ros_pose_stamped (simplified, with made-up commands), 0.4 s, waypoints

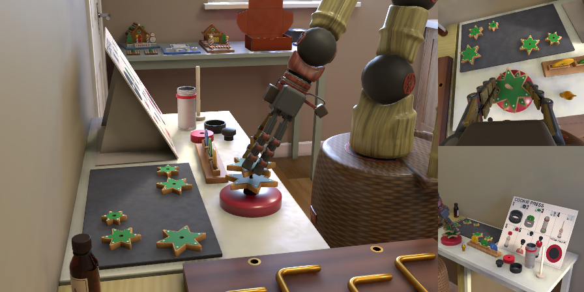R 402 182 109, 49 7 -87, -1 -100 -9, 73. Camera 563 1211 512, -8 -94 -34, -100 8 0
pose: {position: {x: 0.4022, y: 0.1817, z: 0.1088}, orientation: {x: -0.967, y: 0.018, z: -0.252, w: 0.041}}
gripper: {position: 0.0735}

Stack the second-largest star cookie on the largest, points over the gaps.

pose: {position: {x: 0.4018, y: 0.1820, z: 0.0881}, orientation: {x: -0.966, y: 0.017, z: -0.253, w: 0.042}}
gripper: {position: 0.0685}
